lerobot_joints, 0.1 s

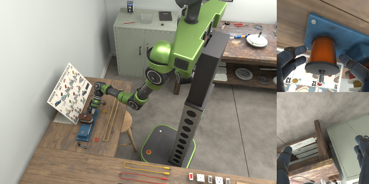R joints 53 -16 110 -38 -94 -52, 216 -531 848, 17 -37 -91, 98 12 13, 126, tips 0 -75 146, 12 74 147, -12 74 147. L joints -5 17 67 -45 -94 -37, 610 291 830, 40 26 -88, -59 81 -3, 64, tips 0 41 140, 12 -40 142, -12 -41 141. Torso joints 708. Base. Camera -203 943 2175, 33 -57 -76, -87 -49 -1
{"right_j1.pos": 52.8, "right_j2.pos": -16.2, "right_j3.pos": 109.6, "right_j4.pos": -38.2, "right_j5.pos": -93.8, "right_j6.pos": -52.4, "right_grip.pos": 100, "right_thumb_x.pos": 0.0, "right_thumb_y.pos": -74.9, "right_thumb_z.pos": 145.6, "right_index_x.pos": 11.5, "right_index_y.pos": 73.7, "right_index_z.pos": 146.7, "right_middle_x.pos": -11.5, "right_middle_y.pos": 73.7, "right_middle_z.pos": 146.7, "left_j1.pos": -5.3, "left_j2.pos": 17.1, "left_j3.pos": 66.9, "left_j4.pos": -45.3, "left_j5.pos": -93.8, "left_j6.pos": -36.9, "left_grip.pos": 51, "left_thumb_x.pos": 0.0, "left_thumb_y.pos": 41.1, "left_thumb_z.pos": 140.0, "left_index_x.pos": 11.5, "left_index_y.pos": -39.9, "left_index_z.pos": 141.5, "left_middle_x.pos": -11.5, "left_middle_y.pos": -40.6, "left_middle_z.pos": 140.9, "t1.pos": 707.8, "forward.pos": 0.0, "left.pos": 0.0, "turn_left.pos": 0.0}

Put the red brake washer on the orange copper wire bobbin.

{"right_j1.pos": 52.8, "right_j2.pos": -16.2, "right_j3.pos": 109.6, "right_j4.pos": -38.2, "right_j5.pos": -93.8, "right_j6.pos": -52.4, "right_grip.pos": 100, "right_thumb_x.pos": 0.0, "right_thumb_y.pos": -74.8, "right_thumb_z.pos": 145.6, "right_index_x.pos": 11.5, "right_index_y.pos": 73.6, "right_index_z.pos": 146.8, "right_middle_x.pos": -11.5, "right_middle_y.pos": 73.6, "right_middle_z.pos": 146.7, "left_j1.pos": -5.9, "left_j2.pos": 15.2, "left_j3.pos": 72.6, "left_j4.pos": -45.0, "left_j5.pos": -96.7, "left_j6.pos": -39.0, "left_grip.pos": 51, "left_thumb_x.pos": 0.0, "left_thumb_y.pos": 41.0, "left_thumb_z.pos": 140.1, "left_index_x.pos": 11.5, "left_index_y.pos": -40.2, "left_index_z.pos": 141.2, "left_middle_x.pos": -11.5, "left_middle_y.pos": -40.5, "left_middle_z.pos": 141.0, "t1.pos": 707.8, "forward.pos": 0.0, "left.pos": 0.0, "turn_left.pos": 0.0}
